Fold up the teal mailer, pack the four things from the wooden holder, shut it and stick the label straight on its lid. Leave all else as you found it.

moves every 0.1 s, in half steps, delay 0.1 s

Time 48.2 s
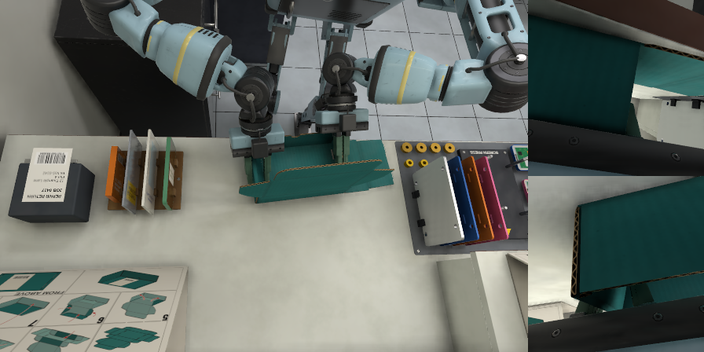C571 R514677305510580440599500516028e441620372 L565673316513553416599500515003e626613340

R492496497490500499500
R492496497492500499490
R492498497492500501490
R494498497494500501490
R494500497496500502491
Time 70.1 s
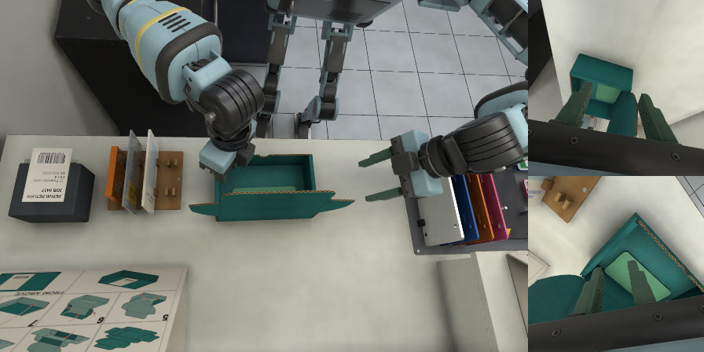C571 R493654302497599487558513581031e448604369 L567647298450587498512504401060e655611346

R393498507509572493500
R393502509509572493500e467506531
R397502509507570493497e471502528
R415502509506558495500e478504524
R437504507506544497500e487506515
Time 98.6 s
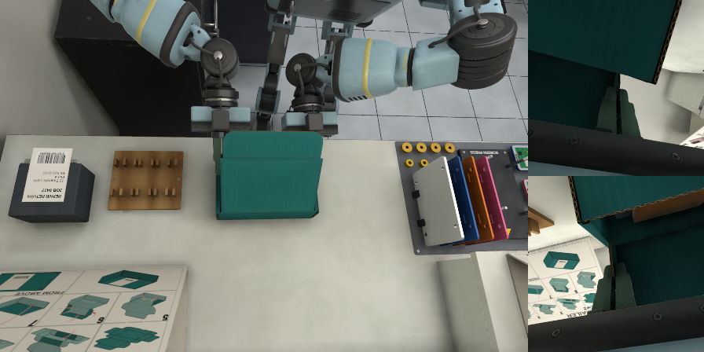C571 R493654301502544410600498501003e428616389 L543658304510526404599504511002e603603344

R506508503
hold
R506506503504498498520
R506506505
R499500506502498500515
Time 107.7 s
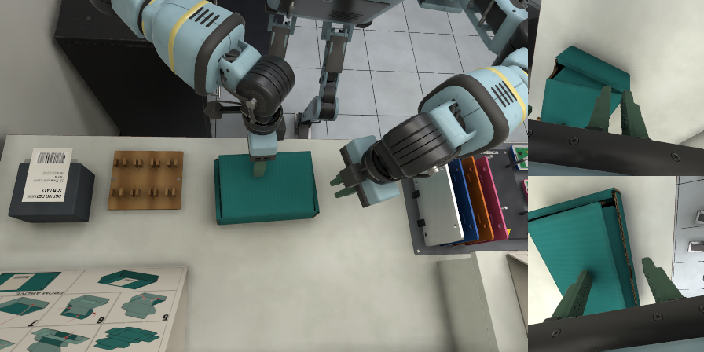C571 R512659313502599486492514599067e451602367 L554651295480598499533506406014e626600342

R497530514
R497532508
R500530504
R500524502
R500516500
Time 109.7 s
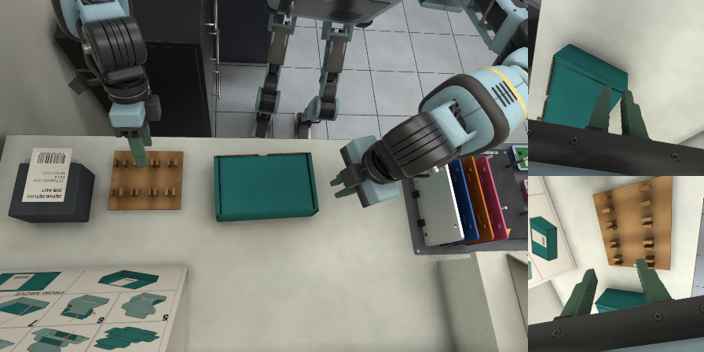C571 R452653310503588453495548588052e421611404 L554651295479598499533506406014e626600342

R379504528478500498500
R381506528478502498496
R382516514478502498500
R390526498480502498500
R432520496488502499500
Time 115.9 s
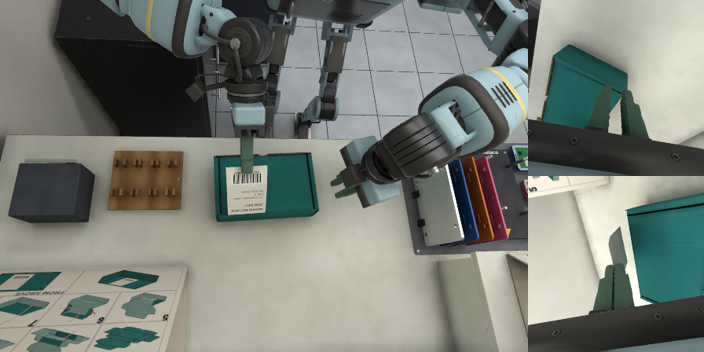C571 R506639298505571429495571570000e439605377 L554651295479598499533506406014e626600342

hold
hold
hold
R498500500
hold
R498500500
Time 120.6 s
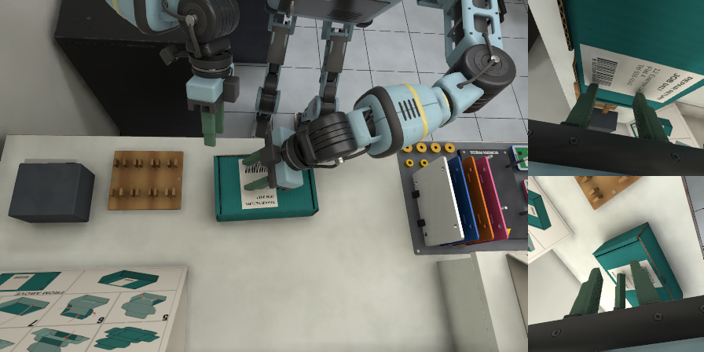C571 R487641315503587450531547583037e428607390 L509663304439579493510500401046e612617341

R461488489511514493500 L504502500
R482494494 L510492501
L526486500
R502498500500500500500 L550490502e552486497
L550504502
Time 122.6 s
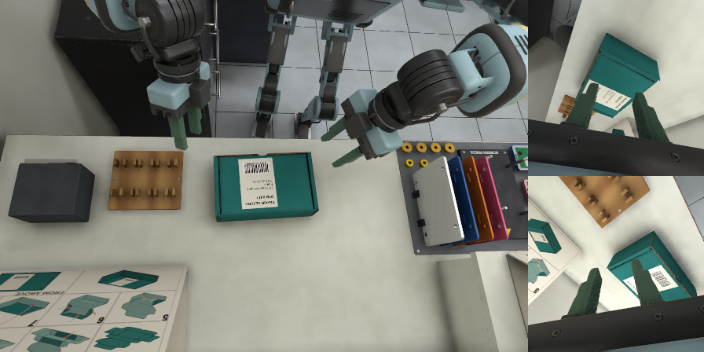C571 R478638312504590458542537583040e427606392 L551641312462592488538504407046e641594346

L528488504
hold
hold
hold
hold
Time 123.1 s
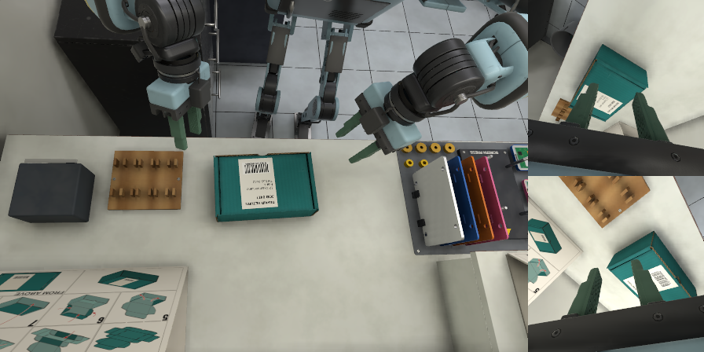C571 R478638312504590458542537583040e427606392 L556639313467594489541504409046e645591348

hold
hold
hold
hold
hold
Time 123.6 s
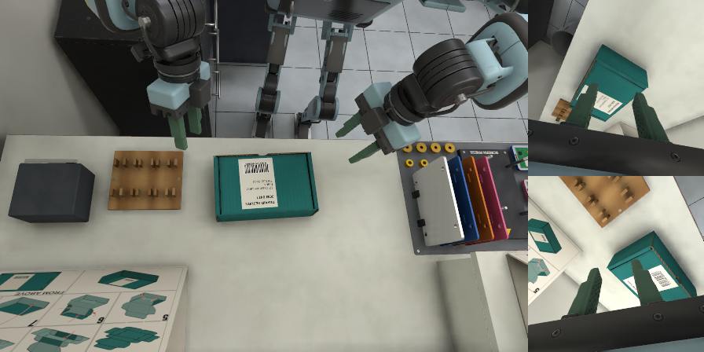C571 R478638312504590458542537583040e427606392 L556639313467594489541504409046e645591348

done
